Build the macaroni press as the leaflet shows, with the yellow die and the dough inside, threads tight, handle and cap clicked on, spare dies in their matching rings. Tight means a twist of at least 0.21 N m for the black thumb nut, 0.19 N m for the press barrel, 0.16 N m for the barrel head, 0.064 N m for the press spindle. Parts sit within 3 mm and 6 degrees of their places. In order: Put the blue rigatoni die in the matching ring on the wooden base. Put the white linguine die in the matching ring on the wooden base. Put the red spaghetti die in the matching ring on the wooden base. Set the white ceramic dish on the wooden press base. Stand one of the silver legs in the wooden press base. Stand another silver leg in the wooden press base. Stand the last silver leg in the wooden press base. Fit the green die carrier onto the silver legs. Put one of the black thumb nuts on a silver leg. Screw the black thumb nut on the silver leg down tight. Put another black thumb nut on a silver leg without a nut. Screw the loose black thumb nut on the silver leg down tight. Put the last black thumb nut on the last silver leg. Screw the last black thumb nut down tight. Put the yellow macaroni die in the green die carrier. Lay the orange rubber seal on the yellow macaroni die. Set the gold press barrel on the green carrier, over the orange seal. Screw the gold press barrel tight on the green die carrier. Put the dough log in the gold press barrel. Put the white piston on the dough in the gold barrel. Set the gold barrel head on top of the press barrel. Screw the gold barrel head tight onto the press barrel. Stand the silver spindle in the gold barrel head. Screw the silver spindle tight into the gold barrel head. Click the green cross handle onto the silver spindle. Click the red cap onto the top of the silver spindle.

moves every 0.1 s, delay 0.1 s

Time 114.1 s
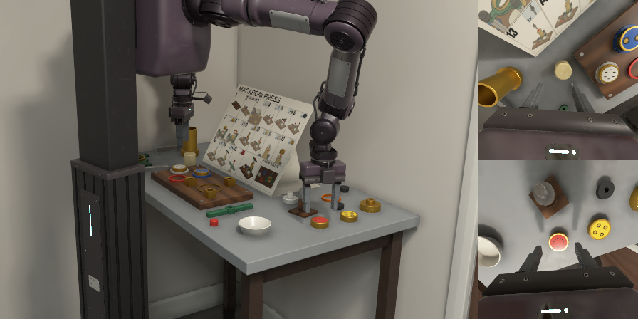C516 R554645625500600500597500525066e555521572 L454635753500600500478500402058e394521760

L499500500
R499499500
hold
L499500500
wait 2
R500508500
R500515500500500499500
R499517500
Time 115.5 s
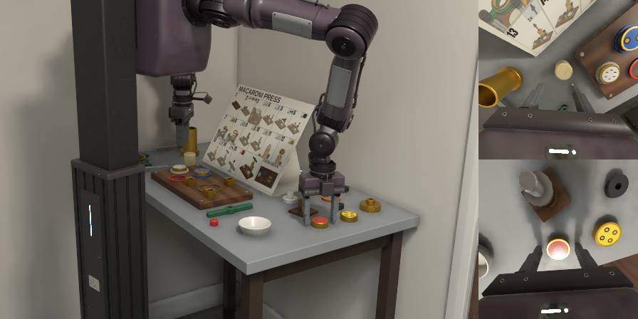C516 R554654625500600500597500524066e557526577 L454636753500600500478500402058e395521760

R500499500500500500460
R500499500500500500460
R499499500500500500460
hold
R499500500500500500460
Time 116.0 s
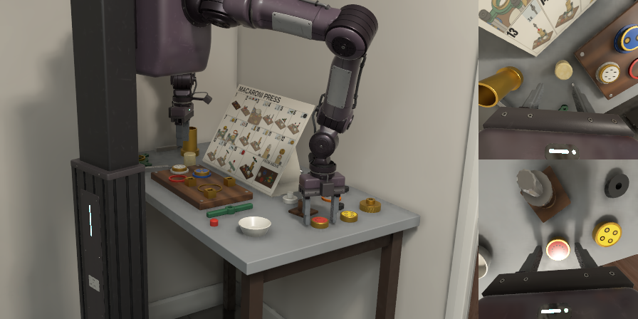C516 R554654625500600500597500524058e557526578 L454636753500600500478500402058e395521760

R499500500500500500460
R499500500500500500490
R499500500500500500490
R499500500500500500490
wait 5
R499487500
R497473501
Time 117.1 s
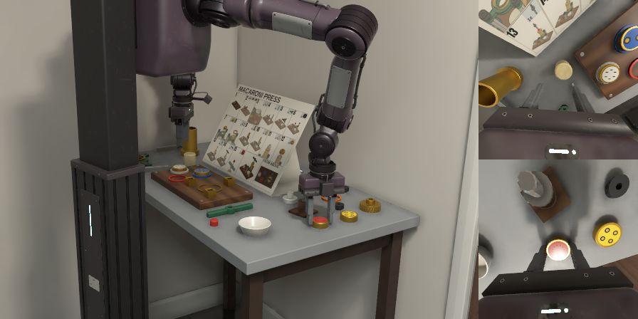C516 R554654626500600500597500524046e557526578 L454636753500600500478500402058e395521760

R492461505
R484455510
R476457516
R470464521
R465471526e512499521
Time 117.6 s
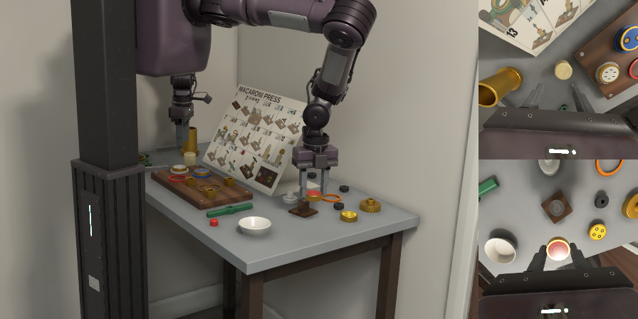C516 R548634630501600500597499524046e554519570 L453636753500600500478500402058e394521760

R462476529500501500500
R461480529
R459484529
R458487530
R457490530e511510564
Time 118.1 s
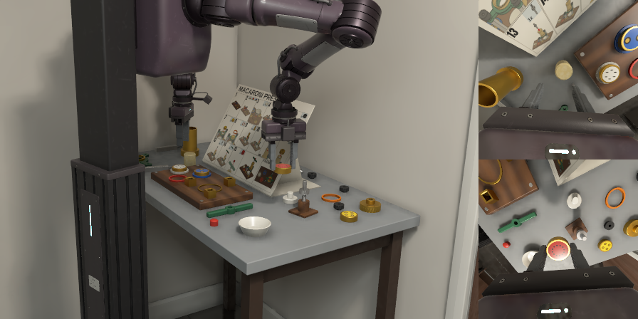C516 R528622645501600500597499524046e561522587 L454636753500600500478500402058e395521760

R457492530e505510568
R457494531500501501500e499505571
R457496531e492494576
R458498531e484489576 L499499499
R457500530e475490572
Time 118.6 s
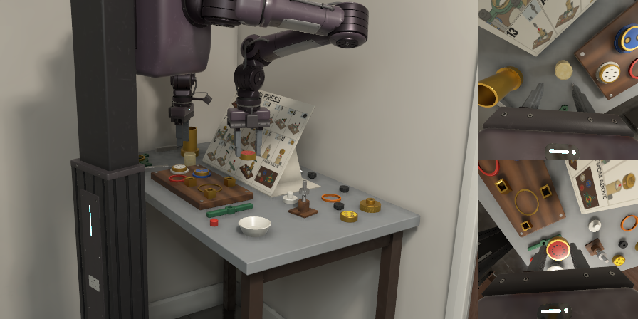C516 R504618662500600500597500523046e562524625 L453636753500600500478500402058e394521760

R457502529e472498560
R458504529e467508550
R458506530e463505547
R458508529501501500500e461500544
R460510529e461505536
